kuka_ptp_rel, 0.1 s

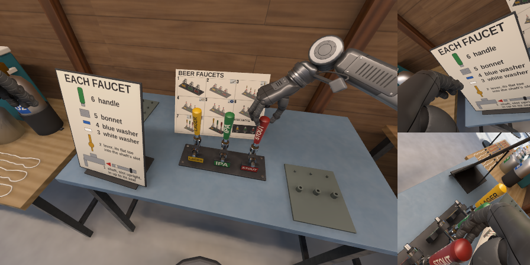R joints 91 64 -82 91 121 -78 -58, 441 -288 259, 0 -1 -100, 11 99 -1, 33, tips 15 23 124, 24 71 126, 6 71 125, -10 40 62, -21 39 56. L joints 88 61 -36 128 86 -115 57, 341 269 423, 0 0 -100, -100 0 0, 96, tips 15 12 123, 21 -106 124, 4 -106 125, -13 -107 122, -28 -104 102. Torso joints 386. Base. Head -9 45. Camera 71 -14 620, 69 -11 -71, -16 -99 0

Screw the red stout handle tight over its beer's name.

R: PTP_REL {A1 0.10, A2 -3.87, A3 -0.01, A4 -4.41, A5 0.42, A6 -7.34, A7 -9.82}
R: GRIP(33.2)
R: SET_ring({ring_x 0.1, ring_y 0.1, ring_z 1.6})
